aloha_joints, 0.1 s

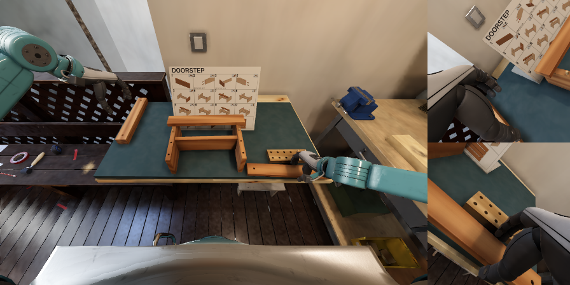R joints 58 79 -93 125 20 -49 79, 388 -342 55, 1 0 -100, 100 -5 1, 60, tips 15 9 125, 21 84 125, 5 84 125. L joints 65 59 -43 98 70 -77 12, 535 332 277, 0 0 -100, -95 32 0, 72, tips 15 -3 124, 21 -90 125, 4 -90 125. Torso joints 407. Base. Head 0 52. Camera 114 0 582, 62 0 -78, 0 -100 0
[1.139, 1.021, -0.756, 1.708, 1.224, -1.347, 0.202, 0.75, 0.015, -0.003, 0.124, 0.021, -0.090, 0.125, 0.004, -0.090, 0.125, 1.020, 1.376, -1.615, 2.173, 0.355, -0.858, 1.373, 0.63, 0.015, 0.009, 0.125, 0.021, 0.084, 0.125, 0.005, 0.084, 0.125, 0.407, 0.000, 0.000, 0.000, -0.002, 0.899]

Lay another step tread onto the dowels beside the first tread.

[1.139, 1.022, -0.756, 1.708, 1.224, -1.347, 0.202, 0.75, 0.015, -0.003, 0.124, 0.021, -0.090, 0.125, 0.004, -0.089, 0.125, 1.009, 1.364, -1.617, 2.156, 0.337, -0.849, 1.386, 0.62, 0.015, 0.009, 0.125, 0.021, 0.084, 0.125, 0.005, 0.085, 0.125, 0.407, 0.000, 0.000, 0.000, 0.000, 0.897]
